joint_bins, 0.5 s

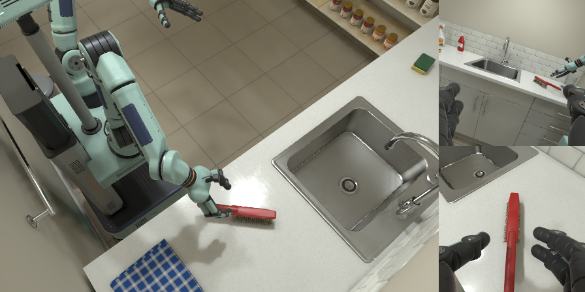R joints 100 -24 6 126 37 49 -4, 178 -676 159, 43 -42 -80, -70 -71 -1, 65, tips 0 -46 177, 15 42 178, -15 42 178. L joints 0 16 -5 120 49 85 -49, 509 27 235, 10 -99 -10, -93 -13 35, 152, tips 0 92 177, 15 -91 178, -15 -91 178. Torso joints 438. Camera -72 -977 1253, 29 38 -88, 79 -61 -1

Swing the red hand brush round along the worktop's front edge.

127 131 128 128 131 124 127 109 128 128 128 128 130 128 128 130 128 128 128 128 128 128 128 128 255 128 128 128 128 128 128 128 128 128 128
